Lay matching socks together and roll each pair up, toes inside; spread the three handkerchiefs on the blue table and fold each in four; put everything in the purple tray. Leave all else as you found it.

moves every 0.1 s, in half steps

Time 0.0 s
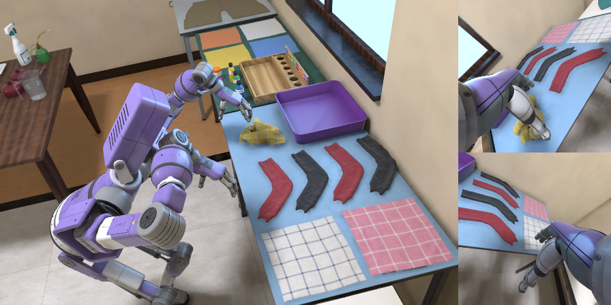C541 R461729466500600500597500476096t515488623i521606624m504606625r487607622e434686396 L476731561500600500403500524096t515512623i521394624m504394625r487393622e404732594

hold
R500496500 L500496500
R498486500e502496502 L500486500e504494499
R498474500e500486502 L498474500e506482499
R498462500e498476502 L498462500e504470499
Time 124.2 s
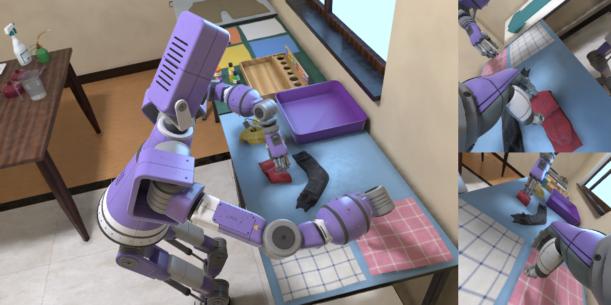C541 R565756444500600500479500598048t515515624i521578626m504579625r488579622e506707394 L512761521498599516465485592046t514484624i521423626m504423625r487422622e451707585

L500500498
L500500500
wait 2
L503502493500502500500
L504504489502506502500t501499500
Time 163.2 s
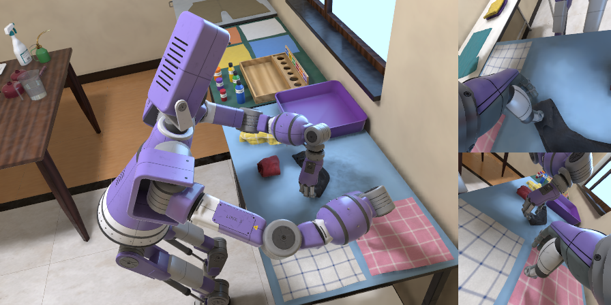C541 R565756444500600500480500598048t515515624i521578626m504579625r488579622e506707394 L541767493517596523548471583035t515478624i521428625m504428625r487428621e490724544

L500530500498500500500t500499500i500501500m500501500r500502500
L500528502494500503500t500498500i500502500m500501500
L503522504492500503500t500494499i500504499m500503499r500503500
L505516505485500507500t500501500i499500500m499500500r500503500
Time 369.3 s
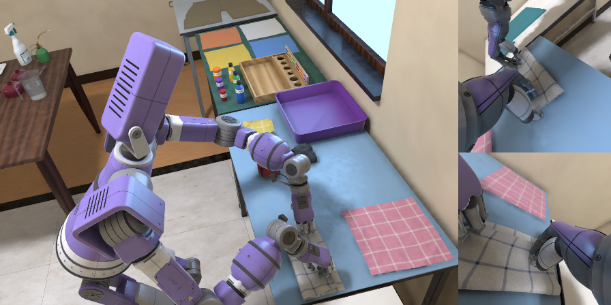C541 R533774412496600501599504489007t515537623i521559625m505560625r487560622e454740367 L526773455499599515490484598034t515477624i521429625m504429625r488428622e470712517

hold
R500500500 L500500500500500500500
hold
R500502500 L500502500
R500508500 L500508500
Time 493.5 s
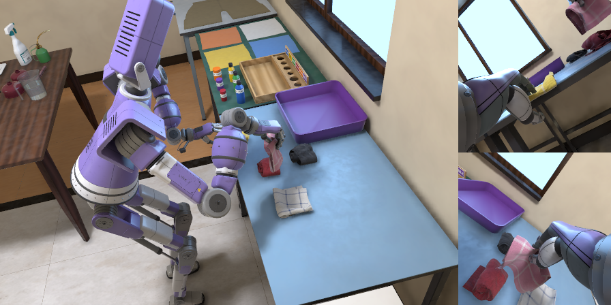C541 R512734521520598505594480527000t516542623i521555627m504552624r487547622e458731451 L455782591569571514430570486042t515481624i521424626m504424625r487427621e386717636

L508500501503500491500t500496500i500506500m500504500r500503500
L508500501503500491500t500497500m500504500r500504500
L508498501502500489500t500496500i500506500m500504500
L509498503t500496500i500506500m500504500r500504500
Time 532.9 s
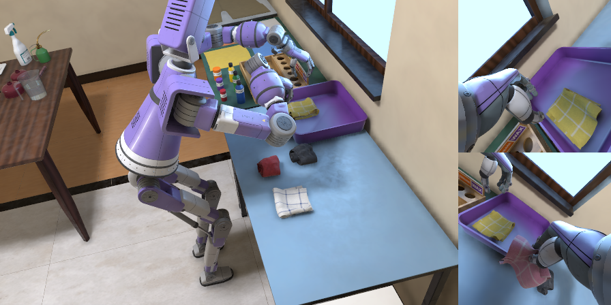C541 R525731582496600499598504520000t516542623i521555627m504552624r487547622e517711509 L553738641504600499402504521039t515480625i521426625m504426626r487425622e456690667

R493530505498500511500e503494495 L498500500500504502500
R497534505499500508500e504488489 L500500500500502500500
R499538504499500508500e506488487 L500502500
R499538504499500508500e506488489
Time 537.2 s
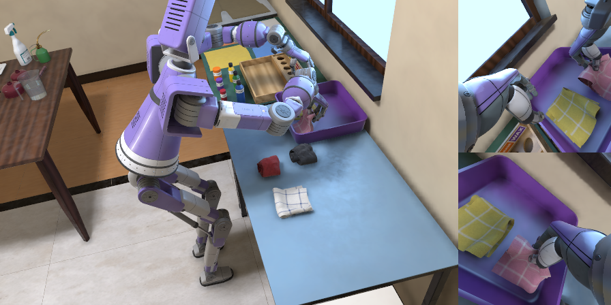C541 R558762591468594494592533519000t516542623i521555627m504552624r487547622e517707521 L553738641504600499403504523039t515480625i521426625m504426626r487425622e456690668

R523520504501502496500
R523520504501502494500
R523520506501500494500
R523516504501500494500
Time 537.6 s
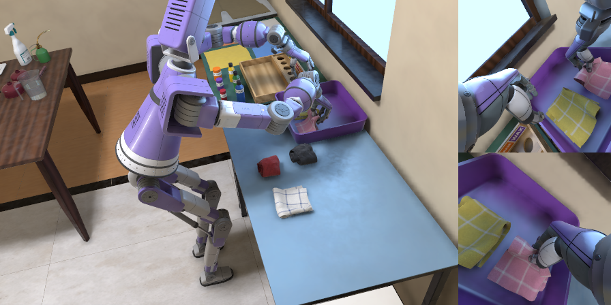C541 R563766592471595494594530519000t516542623i521555627m504552624r487547622e516708524 L553738641504600499403504523039t515480625i521426625m504426626r487425622e456690668

R523514506501500494500
R525510504503500491500
R525508506502500489500
R525506506502500487500
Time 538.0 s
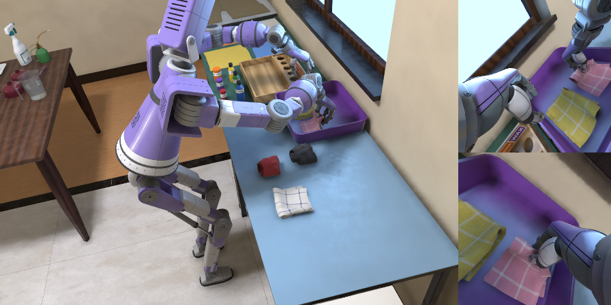C541 R568769593476597496595524519000t516542623i521555627m504552624r487547622e515708526 L553738641504600499403504523039t515480625i521426625m504426626r487425622e456690668

R525504506502500487500
R527502503502500489500
R521502502503500491500
R515502503501500494500
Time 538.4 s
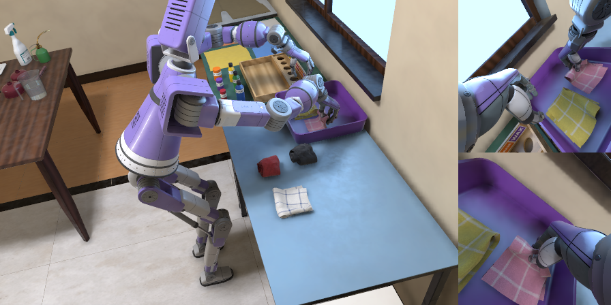C541 R574769594483599497597517520000t516542623i521555627m504552624r487547622e515708528 L553738641504600499403504523039t515480625i521426625m504426626r487425622e456690668

hold
hold
hold
R504500499502500498500
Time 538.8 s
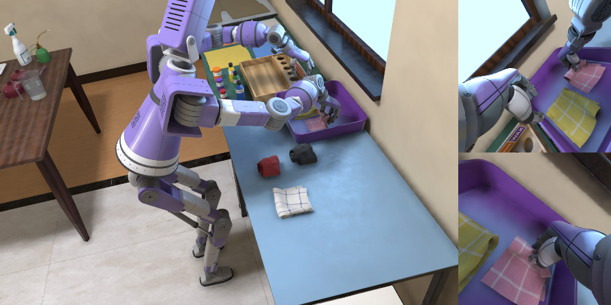C541 R574769594485599497597516520000t516542623i521555627m504552624r487547622e515708529 L553738641504600499403504523039t515480625i521426625m504426626r487425622e456690668

R509498503501500496500
R515498505501500492500
R521498506502500489500
R525500506504500487500
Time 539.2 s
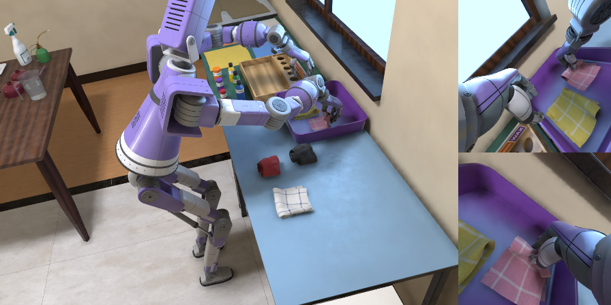C541 R578769595490599498597511520000t516542623i521555627m504552624r487547622e515708530 L553738641504600499403504523039t515480625i521426625m504426626r487425622e456690668

R527498505504500487500
R528498507501500486500
R528498507501500486500
R526498508503500485500
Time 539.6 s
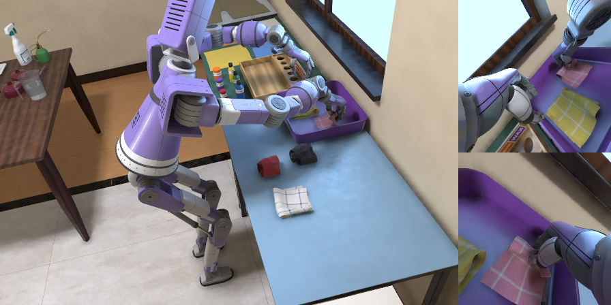C541 R584769597500600500598500520000t516542623i521555627m504552624r487547622e514708533 L553738641504600499403504523039t515480625i521426625m504426626r487425622e456690668

R528498507503500485500
R528498507503500483500
R528496507503500483500
R527496505503500483500
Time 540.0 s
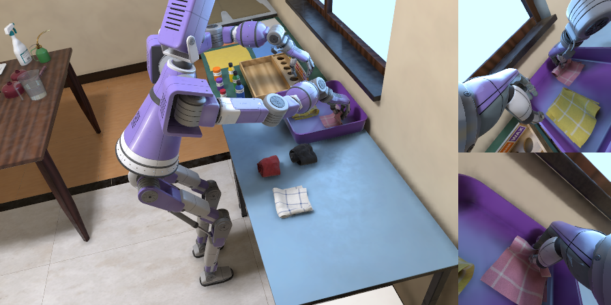C541 R590768598512599503597488520000t516542623i521555627m504552624r487547622e513708535 L553738641504600499403504523039t515480625i521426625m504426626r487425622e456690668

R525496504503500485500
R517498505502500489500
R511500504503500491500
hold
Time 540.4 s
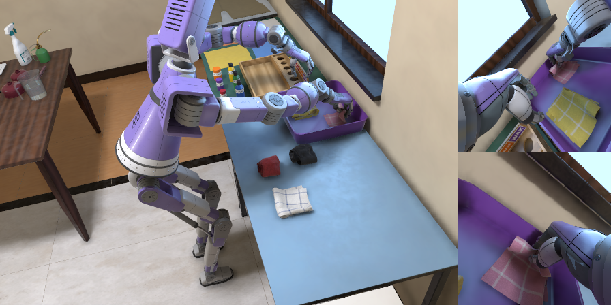C541 R594768599518598504596481520000t516542623i521555627m504552624r487547622e512707537 L553738641504600499403504523039t515480625i521426625m504426626r487425622e456690668

R502500500
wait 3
R502500500500500498500t500509497
R504500499499500496500t500506498i499492497m501500500r500503500
R506502501499500496500t499498500i500500499m500505501r500509500
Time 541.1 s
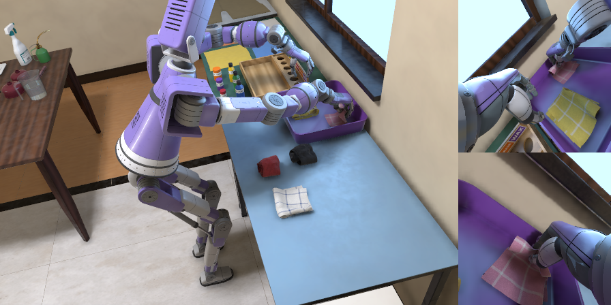C541 R595768599520598504596479520000t516542623i521555627m504552624r487547622e512708537 L553738641504600499403504523039t515480625i521426625m504426626r487425622e456690668

R506502501501500494500t499496501i500501499m500504501r500509500
R505502503501500494500t499489501i500511500m500510501r500512500
R504502501501500494500t499494501i500504499m500503500r500505500e502496502
R504500501501500496500t500492500i500507499m500507500r500508500
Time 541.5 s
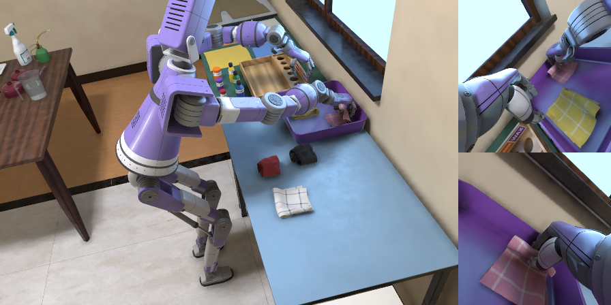C541 R596768600524597505595475520012t515534624i521562626m504560625r487559622e511708538 L553738641504600499403504523039t515480625i521426625m504426626r487425622e456690668

R506500499501500494500t500498500i500500499m500501500r500503500
R504500501501500494500t500494500i500506500m500507500r500508500
R502498502503500491500t500498500i500502500m500502500r500503500
R504496501502500489500t500493500i500507500m500507500r500507500
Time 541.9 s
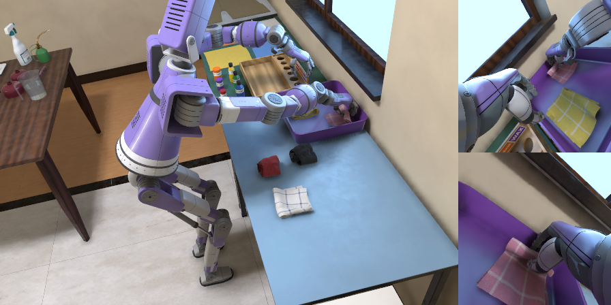C541 R597768600529596506594470520021t515529624i521565625m504565625r487566622e512708538 L553738641504600499403504523039t515480625i521426625m504426626r487425622e456690668

R504498499502500489500t500498500i500502500m500502500r500502500
R504498501503500491500t500493500i500506500m500506500r500506500
R502498500503500491500m500504500
Rt500496500
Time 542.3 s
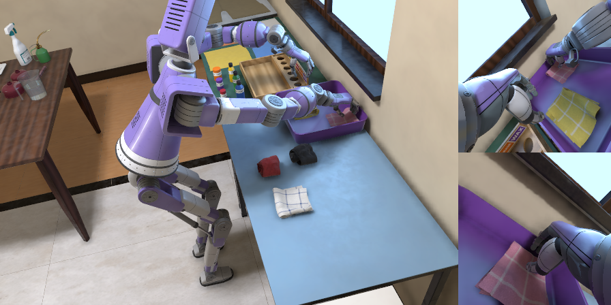C541 R598767600535593507591464519032t515523624i521570625m504570625r487571622e512709536 L553738641504600499403504523039t515480625i521426625m504426626r487425622e456690668

hold
R500500502
hold
hold
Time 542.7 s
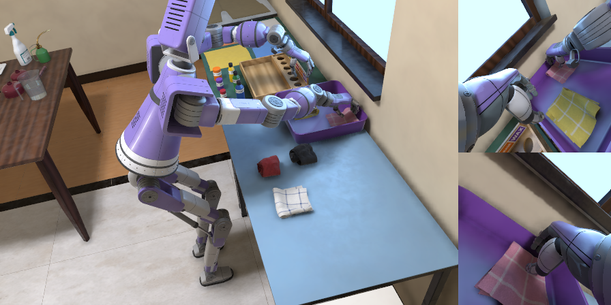C541 R598767600536593508591463519035t515522624i521572625m504572625r487572622e512709536 L553738641504600499403504523039t515480625i521426625m504426626r487425622e456690668

R498488498
R494472499t500499500i500501500m500501500r500501500
R489450494498498502500
R482434489498496502500m500501500
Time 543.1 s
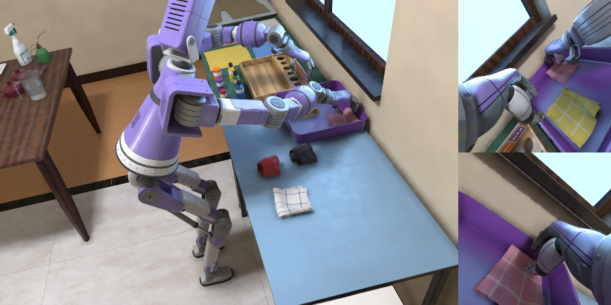C541 R597762600536593507591464520036t515521624i521572625m504572625r487573622e514708531 L553738641504600499403504523039t515480625i521426625m504426626r487425622e456690668

R481432483498496502500e528472438
R480444477499496504500
R484458468497492507500 L498500498500504500500
R485470460497490509500 L497500494500508500500i500499500m500499500
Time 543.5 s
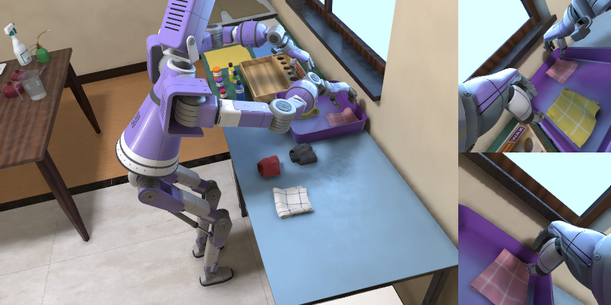C541 R593750595533594508591466524036t515521624i521573625m504573625r487573622e519703519 L553738641504600499403504524039t515480625i521426625m504426626r487425622e456690668

R485478450497488509500 L494500489500508500500
R483482438498488511500 L489500484500508500500
R483486426496488511500 L486500478500510500500
R480486420496488511500e498478411 L483500473500510500500t500501500r500499500
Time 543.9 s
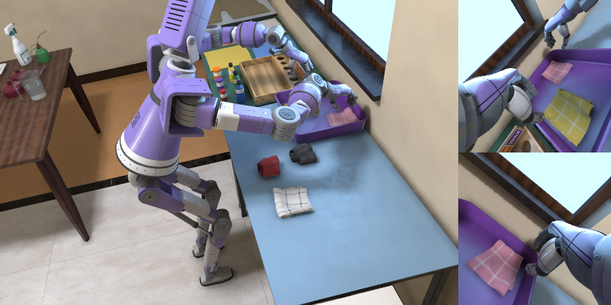C541 R589746583526596508591472532036t515521624i521573625m504573625r487573622e520701503 L551738638504600499405504530040t515480625i521425625m504425626r487425622e456691668

R479488418498486511500e492476412 L482500469500510502500
R479490416498486511500e487478413 L480500467500510502500
R479494418496488511500e482480420 L480500465500510500500
R480498424495488509500 L478502465500510500500t500501500i500499500m500499500
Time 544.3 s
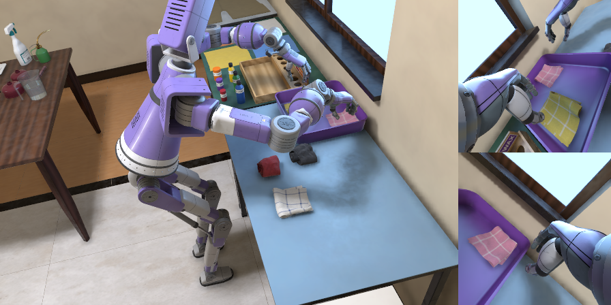C541 R584744566519598508589479541036t515521624i521573625m504573625r487573622e518697485 L547738631503600499407503537041t515481625i521425625m504425626r487424622e454691668

R481496428497488507500 L477500463500514500500
R481500430497490507500 L477502459500516502500t500502500i500498500m500498500r500499500
R481500430497490507500 L474502454500520502500i500499500
R482500432499490504500 L470502446500520502500i500499500r500498500e504496499
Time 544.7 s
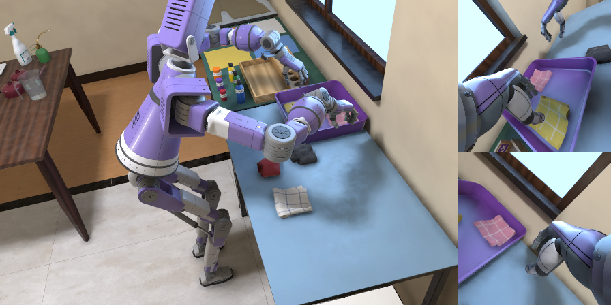C541 R580744551514599507586484548036t515521624i521573625m504573625r487573622e513694472 L542738623503600499412503547044t515483625i521424625m504423626r487424622e454691669

R482500432499490504500 L469502440500520502500t500501500
R480500431497490505500 L466502437500520502500t500501500i500499500m500499500r500498500
R482498432497490505500 L463504431500520502500
R482500434498490502500e468480455 L463506429500520502500t500502500i500498500m500498500
